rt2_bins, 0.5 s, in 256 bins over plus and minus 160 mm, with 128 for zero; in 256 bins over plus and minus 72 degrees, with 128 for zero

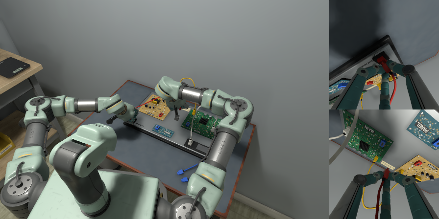R 610 -162 1009, 49 -24 -84, 37 93 -4, 7, tips 0 -10 147, 6 11 146, -6 10 146. L 600 85 906, 51 -16 -85, 37 93 5, 6, tips 0 14 149, -2 -6 142, -12 -4 148. Base. Camera -158 -182 1744, 70 9 -71, 14 -99 1

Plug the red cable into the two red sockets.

0 128 128 128 128 128 128 209 128 128 128 128 128 128 128 128 128 129 127 138 128 128 128 215 128 128 128 128 128 128 128 128 128 128 128 128
